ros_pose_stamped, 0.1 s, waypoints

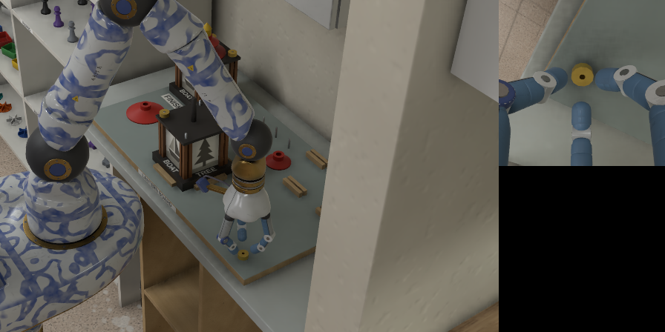R 329 -218 59, 0 1 -100, 100 3 0, 28, tips 0 -22 147, 18 11 146, -20 11 147. Base. Camera -397 -1144 1173, 49 62 -62, 81 -58 5
pose: {position: {x: 0.3288, y: -0.2181, z: 0.0587}, orientation: {x: -0.696, y: -0.718, z: -0.004, w: 0.004}}
gripper: {position: 0.0279}
thumb: {thumb_x: 0.0000, thumb_y: -0.0222, thumb_z: 0.1471}
index: {index_x: 0.0185, index_y: 0.0108, index_z: 0.1463}
middle: {middle_x: -0.0195, middle_y: 0.0108, middle_z: 0.1468}
base: {forward: 0.0000, left: 0.0000, turn_left: 0.000}

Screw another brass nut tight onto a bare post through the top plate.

pose: {position: {x: 0.3294, y: -0.2180, z: 0.0557}, orientation: {x: -0.697, y: -0.717, z: -0.002, w: 0.001}}
gripper: {position: 0.0278}
index: {index_x: 0.0185, index_y: 0.0110, index_z: 0.1463}
middle: {middle_x: -0.0200, middle_y: 0.0117, middle_z: 0.1469}
base: {forward: 0.0005, left: -0.0005, turn_left: 0.001}
